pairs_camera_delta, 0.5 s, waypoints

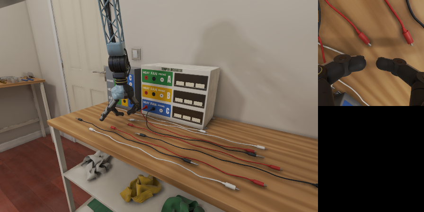R -185 48 869, 4 92 38, -95 15 -28, 16, tips 0 -20 158, 30 125 157, 0 19 160, -30 119 162. Camera 1222, 3 -94 -33

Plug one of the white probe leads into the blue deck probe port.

position x=+12 y=-5 z=+19 rotation rx=+0.1 ry=-38.2 rz=-10.3 grip=+1 thumb thumb_x=+0 thumb_y=+0 thumb_z=+0 index index_x=+0 index_y=+0 index_z=+0 middle middle_x=+0 middle_y=+0 middle_z=+0 ring ring_x=+0 ring_y=+6 ring_z=-6
